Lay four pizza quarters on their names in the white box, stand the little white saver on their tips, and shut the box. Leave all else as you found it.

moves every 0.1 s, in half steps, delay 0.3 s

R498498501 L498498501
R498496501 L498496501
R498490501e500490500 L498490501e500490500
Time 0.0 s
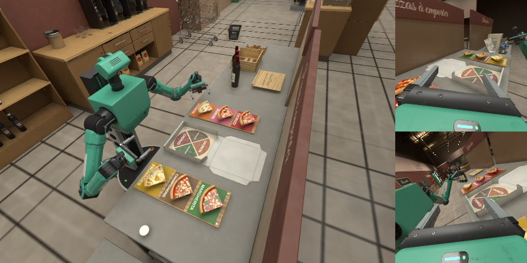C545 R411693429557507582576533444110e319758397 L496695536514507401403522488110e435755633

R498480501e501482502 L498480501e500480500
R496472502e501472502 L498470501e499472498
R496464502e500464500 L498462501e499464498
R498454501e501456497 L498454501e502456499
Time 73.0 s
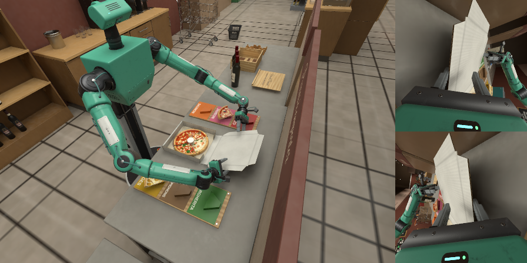C545 R527723407561544566514576437056e403679390 L558721466483544412440424474056e498679575

hold
hold
R500498500504502504487 L500498500502498508486
R501500497507506510466 L502500499502494513466
R504506496507510505500 L504506500500490509500
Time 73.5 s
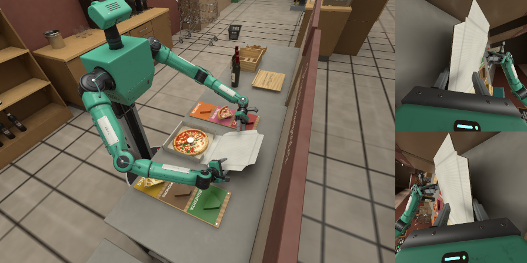C545 R526722407561544566514576437056e403679389 L558721466483544412440424474056e498679575

R504514496504510498478 L505514497496490502480
R504516494502510495500 L507516501495490498500
R504512494500510496495 L505514502496490497495
R502510495497510499495 L506510504501490497495
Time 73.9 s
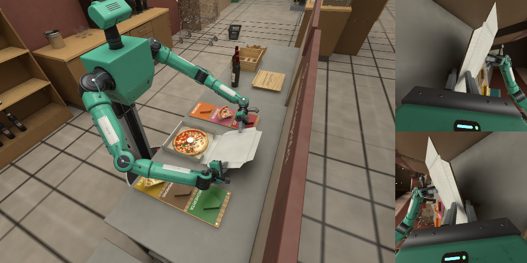C545 R527723406562544566509579439022e404679390 L559722466483544412446421471022e498679575

R500506491495510503500 L506508504505490497500
R501506493485512510500 L506506504517488494500
R502506495473516518500 L505506502530486489500
R503506496466518526490 L504504500542482486490
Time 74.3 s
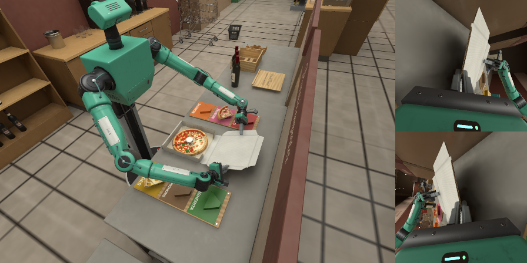C545 R528727406566542562507579439005e403681392 L560725466489542410447421470005e496681574

R502508499462520531500 L502508499549480486500
R504512498457520535500 L504510498553480485500
R504516500454518537500 L505512497556482483500
R504518500452518538500 L504514496556484483500
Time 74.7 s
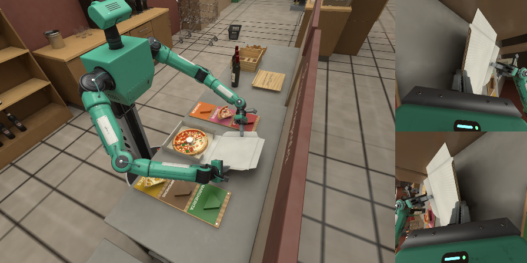C545 R529729405565558549492569428002e402676386 L561727465500558419447431451003e500676578

R504520500454516537500 L504514494554484484500
R505524502456514538500 L504516494554486484500
R505526502455512539500 L504518494557488485500
R505528502455510539500 L503520492555492485500
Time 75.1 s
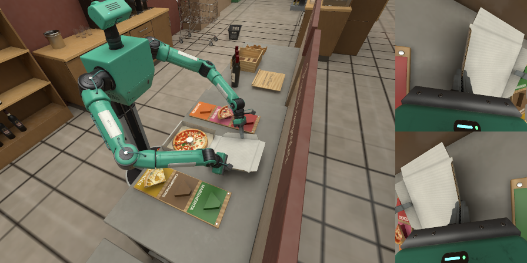C545 R531731405552584517467538413002e412661383 L562731464517584449450463422002e508662571

R505528502458506537500 L501520493551494485500
R504524503466504531500 L500516496541498488500
R501518502478502518510 L498512496527500491510
R498512501503498501507 L497506499497502499507
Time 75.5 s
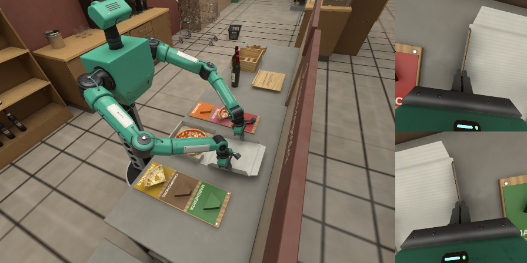C545 R532736406527595484454498411002e430655396 L562735462528595489455503411002e508656549

R496510500526496485522 L497502499471504510522
R495502503549496473500 L494500501448506522500
R493498504562496464524 L495496503434504529515
R494492496560498463500 L497494508436502528500
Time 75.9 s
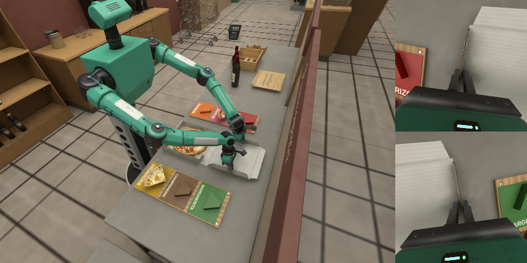C545 R533740405513595470454479414010e439655407 L563739462531595508458521412009e503656535

R493490495549500468500 L498492510446500521500
R488480490531500478500 L499484516462498513500
R479472486516502483500 L501474524477498503500
R476468488507502487500 L497468526486498498500
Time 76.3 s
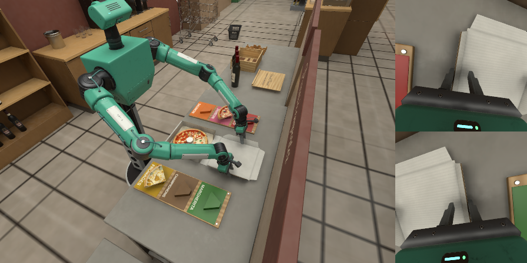C545 R533740405534594508456523413034e424661393 L563738463514594468456477413035e507661556

R477472489504502491500 L495470525490498498500
R486480494 L496482515
L498494505
L498498501
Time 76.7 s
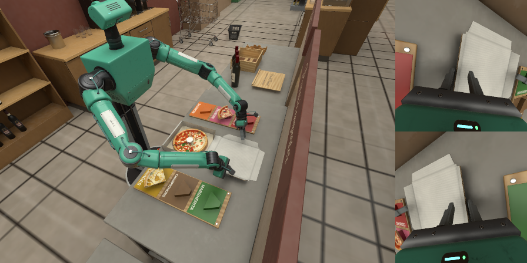C545 R529735402547586521460542419034e413664385 L564734467511586449458458420034e506665570

hold
hold
hold
R504498491496494497493 L510498502500508496493
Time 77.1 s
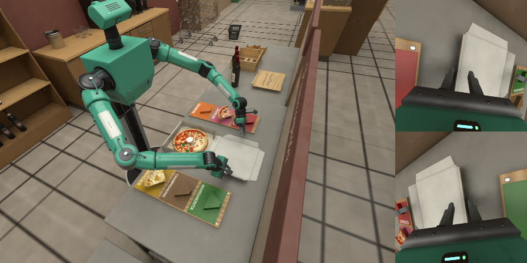C545 R528733401549585522460544419034e410664383 L563732468511585448458456420034e507664573

R512500480491486496480 L523500502502516490480
R520500470488476495500 L536500500503522487500
R525500465485470492486 L543500501502528486486
R524500463484470490500 L546502502503532483500
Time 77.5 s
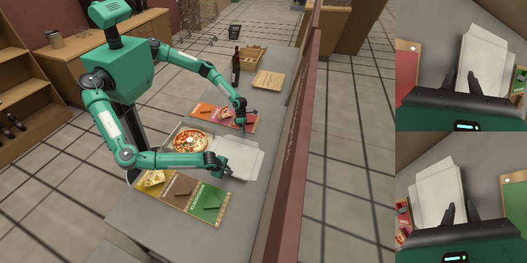C545 R528733400549584522462543418027e410664384 L564732469511584448456457421027e507664573

R523506466485472492500 L542506499502530481500
R521518471488480495500 L534518496502520486500
R521532483494490496500 L526532494501510493500
R521534501 L510534484
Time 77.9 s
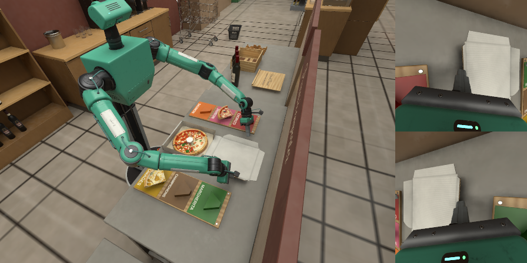C545 R533734393549584523481536409000e416663387 L573733469509584447437464431000e507664565

R521526519 L495526473
R519512533 L484512468
R514500538 L480500465
R513496534 L480496470
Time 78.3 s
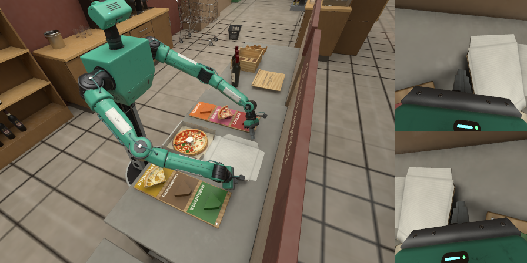C545 R539740389549584524491532406000e424665396 L580738466509584446429468438000e505665553

R512496532500498500500 L479494472
R507488523503498501500 L484488481499502503500
R504480516505498502500 L487480488499504507500
R502460513510496502500 L489460492496504511500
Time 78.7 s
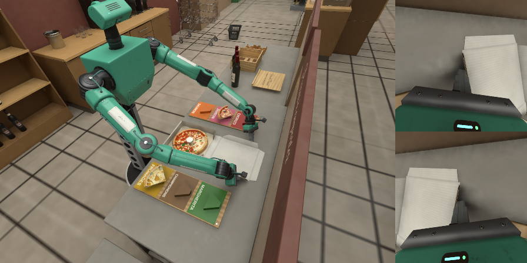C545 R542742394549584523491531406000e429665401 L578740460510584447429468437000e503665546

R499442512513494504500 L487442493495506512500
R496432513516494505500 L485432496494506514500
R493428517519494506500 L483428497494506519500
R490422516520494508500 L481422498496506522500
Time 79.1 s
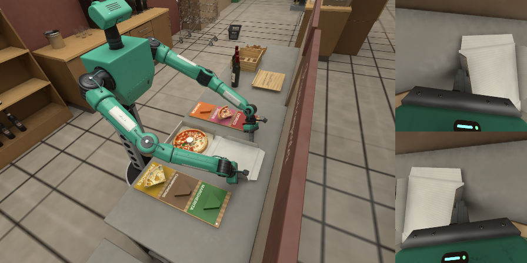C545 R544738397547584526492534406000e430664401 L576737458506584447430466438000e504663545

R488416517523494511500 L479414499496506527500
R481408521528494515500 L472406503496506531500
R471404528531494518500 L461404506497506535500
R459406534533496521500 L449406515497504539500
